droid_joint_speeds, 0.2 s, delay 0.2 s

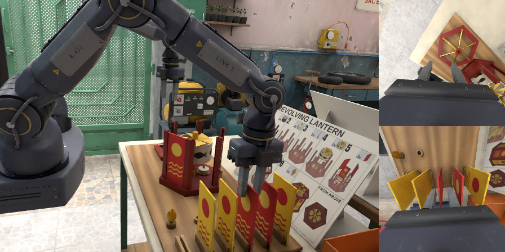R joints 14 39 -8 76 -17 59 78, 530 -395 916, 0 0 -100, 100 0 0, 28. L joints 16 34 30 87 -38 71 -122, 510 219 992, 0 0 -100, 54 -84 0, 48. Torso joints 522. Base. Camera 181 -894 1251, 34 89 -31, 94 -34 7

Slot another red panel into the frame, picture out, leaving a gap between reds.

[0.00, 0.00, 0.00, 0.01, 0.00, 0.00, 0.00, 1.00, 0.00, 0.00, 0.00, 0.00, 0.00, 0.00, 0.00, 0.57, 0.000, 0.000, 0.000, 0.00]
